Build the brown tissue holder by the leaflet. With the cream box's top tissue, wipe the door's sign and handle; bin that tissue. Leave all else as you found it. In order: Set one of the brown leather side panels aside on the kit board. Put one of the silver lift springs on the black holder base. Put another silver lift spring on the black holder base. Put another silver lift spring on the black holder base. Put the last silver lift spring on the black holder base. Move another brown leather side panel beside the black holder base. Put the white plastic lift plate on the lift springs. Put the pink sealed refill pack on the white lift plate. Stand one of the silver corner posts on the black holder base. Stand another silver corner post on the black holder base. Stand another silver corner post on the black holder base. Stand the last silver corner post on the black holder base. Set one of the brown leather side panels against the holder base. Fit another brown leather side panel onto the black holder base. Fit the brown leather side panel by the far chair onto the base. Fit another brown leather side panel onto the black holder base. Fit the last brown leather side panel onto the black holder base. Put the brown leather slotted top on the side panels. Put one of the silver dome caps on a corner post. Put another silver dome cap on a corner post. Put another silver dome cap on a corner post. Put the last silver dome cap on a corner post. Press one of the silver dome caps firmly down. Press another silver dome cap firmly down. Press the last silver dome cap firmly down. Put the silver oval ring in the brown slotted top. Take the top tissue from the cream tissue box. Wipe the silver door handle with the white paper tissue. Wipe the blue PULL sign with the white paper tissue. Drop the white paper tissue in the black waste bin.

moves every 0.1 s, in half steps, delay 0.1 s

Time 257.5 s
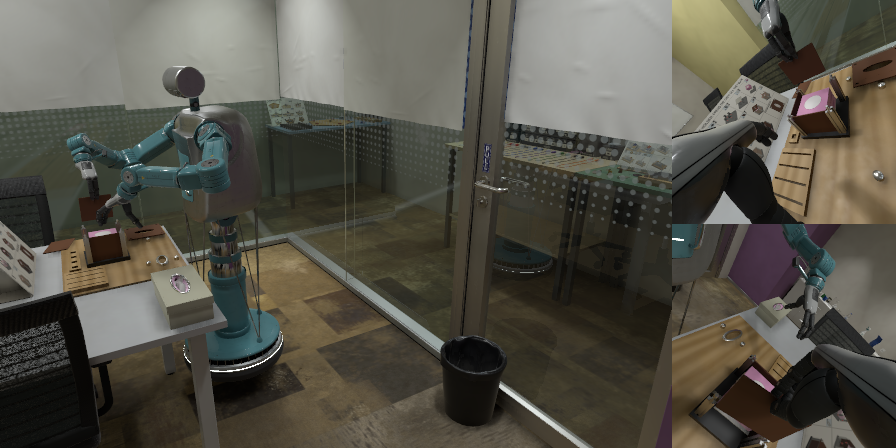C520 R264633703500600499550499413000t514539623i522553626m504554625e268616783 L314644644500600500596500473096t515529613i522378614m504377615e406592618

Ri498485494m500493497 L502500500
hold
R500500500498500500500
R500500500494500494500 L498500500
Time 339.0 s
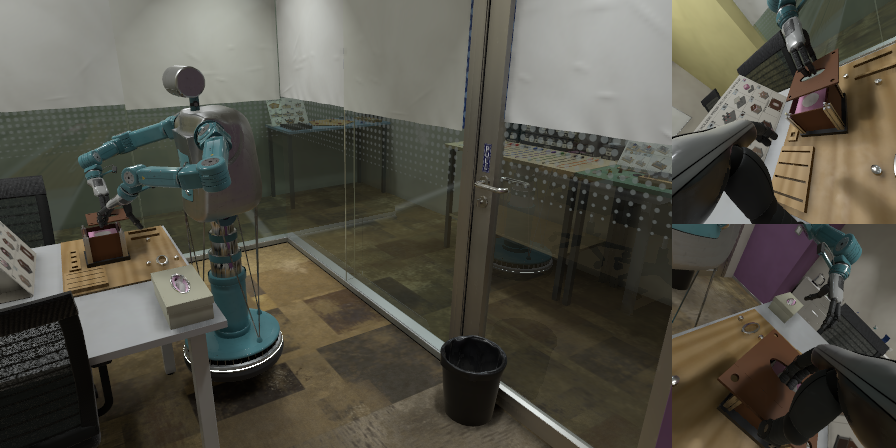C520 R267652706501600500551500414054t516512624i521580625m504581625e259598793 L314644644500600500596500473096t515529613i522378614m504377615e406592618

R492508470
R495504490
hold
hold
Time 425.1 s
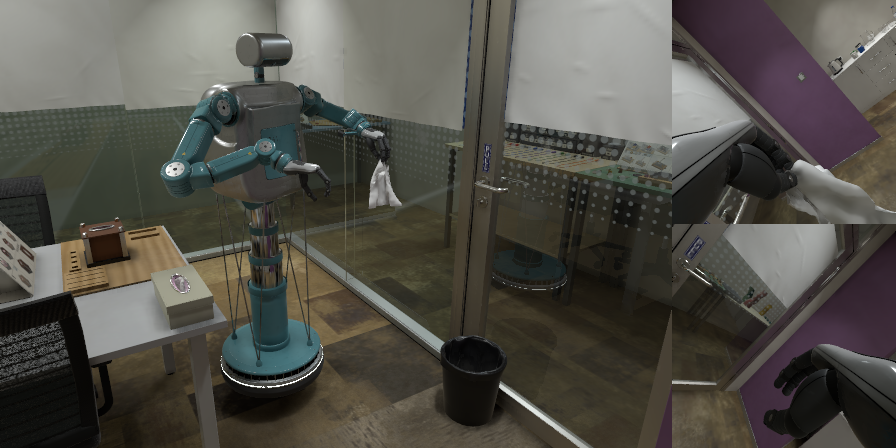C520 R492610620540590486586457472030t515525624i524569626m507570625e381593608 L546600704528591469439542567000t515458623i521446625m504448625e523579806

B513498566
B514497571
B514497574
B515497577
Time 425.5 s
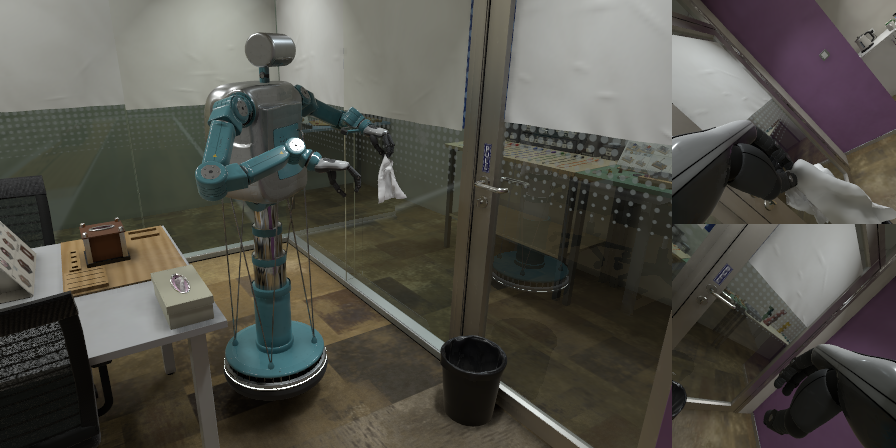C520 R516610632542591495590458490030t515525624i524569626m507570625e409593598 L552600726534591475426542553000t515458623i521446625m504448625e509579821

B515497579
B515498579
B515498578
B515497576
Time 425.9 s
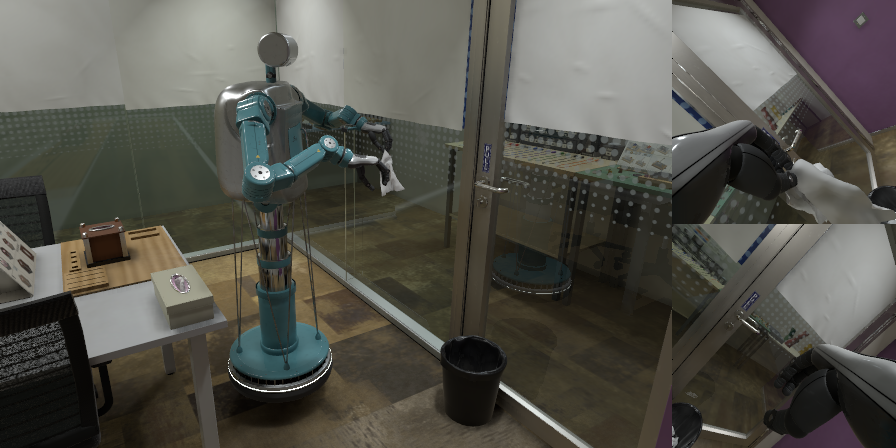C520 R543610655542591507589458515030t515525624i524569626m507570625e454593594 L553600755539591485415542531000t515458623i521446625m504448625e483579836

B514497573
Lt501496499i499504499 B513497568
Lt501497499i499503499 B512498562
B511498556
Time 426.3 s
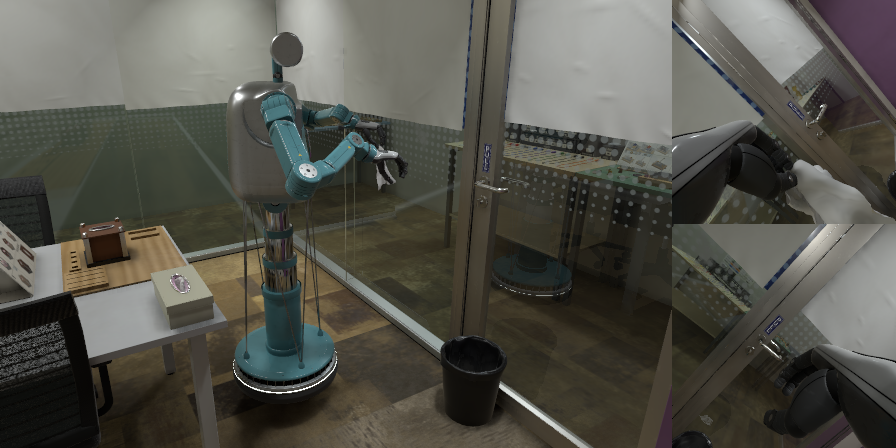C520 R558610675540591514585458532030t515525624i524569626m507570625e478593597 L548600775541591493410542514000t515458623i521446625m504448625e466579840

B510498549
B508498541
B506499531
B504499522
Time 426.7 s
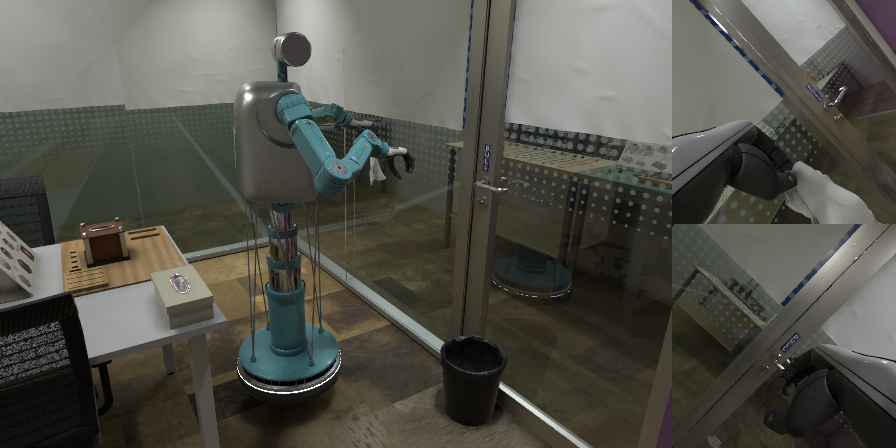C520 R566610691537591520579458543030t515525624i524569626m507570625e500593604 L543600789542591499409542501000t515458623i521446625m504448625e451579843

B502499513
hold
hold
hold
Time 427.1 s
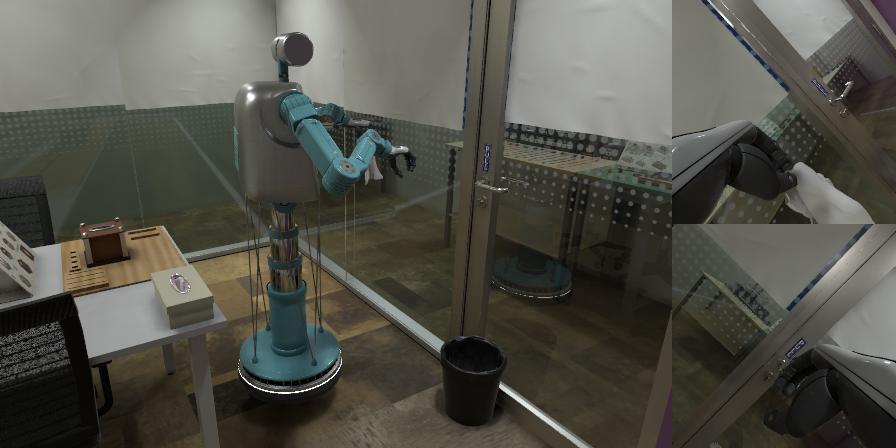C520 R568610695537591521578457546030t515525624i524569626m507570625e506593606 L541600792542591500409542498000t515458623i521446625m504448625e446579843

hold
hold
hold
hold
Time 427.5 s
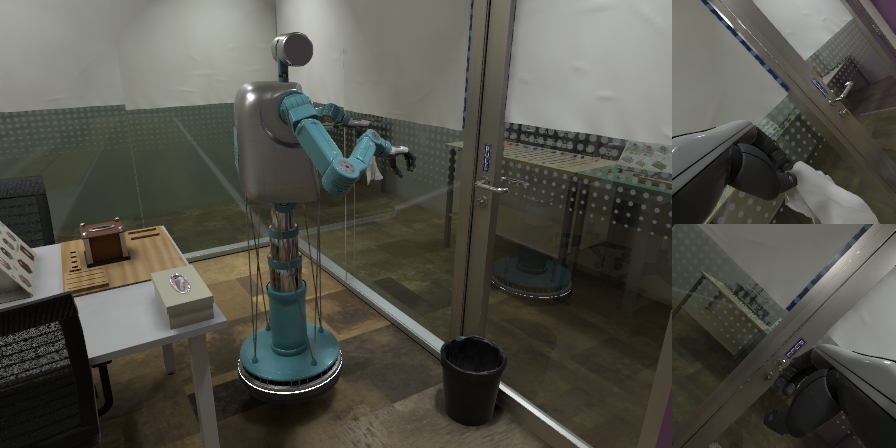C520 R567610695537590521578457546030t515525624i524569626m507570625e506593606 L541600792542591500409542499000t515458623i521446625m504448625e447579843

hold
hold
hold
hold
